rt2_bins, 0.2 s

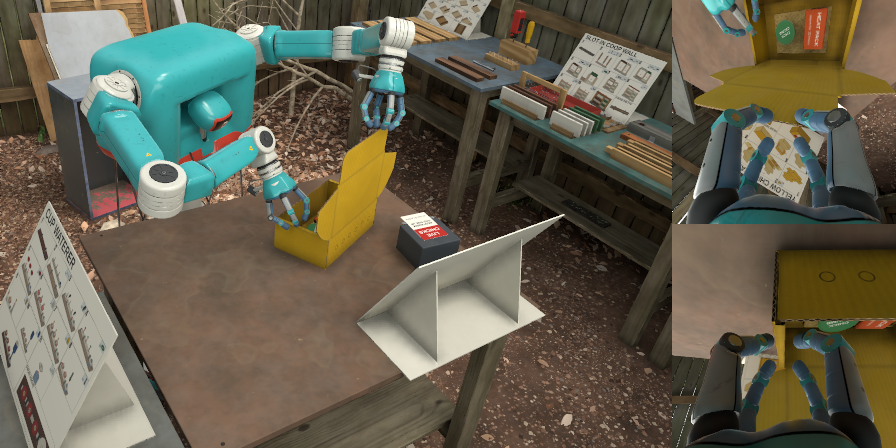R 481 -111 860, 57 0 -82, 58 70 41, 33, tips 0 -23 122, 23 0 122, 0 23 122, -22 0 122. L 591 70 1094, 12 -35 -93, -67 67 -34, 37, tips 0 25 122, 25 0 122, 0 -25 122, -25 0 122. Base. Camera 1150 -1198 1706, -38 74 -55, 86 51 9

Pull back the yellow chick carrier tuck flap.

0 136 128 115 128 128 128 200 128 131 127 123 128 126 128 123 126 134 128 125 127 128 110 128 129 129 182 128 128 128 128 128 128 128 128 128 128 128 128 128 128 128
